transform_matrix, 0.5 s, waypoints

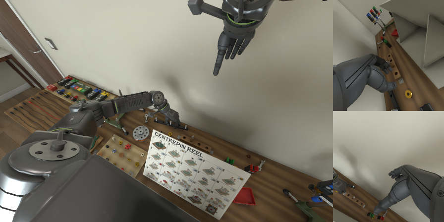R 471 59 1410, 0 0 -100, 100 0 0, 81, tips 13 -10 103, 18 89 104, 3 90 105, -11 90 102, -24 88 86. L 482 196 983, -1 -1 -100, -12 99 -1, 29, tips 12 -19 104, 20 -60 106, 5 -60 105, -8 -34 56, -18 -33 50. Base. Head 28 50. Camera 122 39 1585, 56 30 -77, 47 -88 0
right matrix: 0.000 1.000 -0.002 0.471 1.000 0.000 -0.001 0.059 -0.001 -0.002 -1.000 1.410; gripper: 0.081; thumb: 0.013 -0.010 0.103; index: 0.018 0.089 0.104; middle: 0.003 0.090 0.105; ring: -0.011 0.090 0.102; little: -0.024 0.088 0.086
left matrix: -0.993 -0.115 -0.011 0.482 -0.115 0.993 -0.008 0.196 0.012 -0.007 -1.000 0.983; gripper: 0.029; thumb: 0.012 -0.019 0.104; index: 0.020 -0.060 0.106; middle: 0.005 -0.060 0.105; ring: -0.008 -0.034 0.056; little: -0.018 -0.033 0.050
base: 0.000 0.000 0.000
head: 0.493 0.873

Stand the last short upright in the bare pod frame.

right matrix: -0.001 1.000 -0.003 0.471 1.000 0.001 0.000 0.058 0.000 -0.003 -1.000 1.410
left matrix: -0.970 0.244 -0.004 0.517 0.244 0.970 -0.003 0.067 0.004 -0.004 -1.000 0.937; thumb: 0.012 -0.018 0.104; index: 0.020 -0.059 0.106; ring: -0.008 -0.033 0.056; little: -0.018 -0.033 0.049
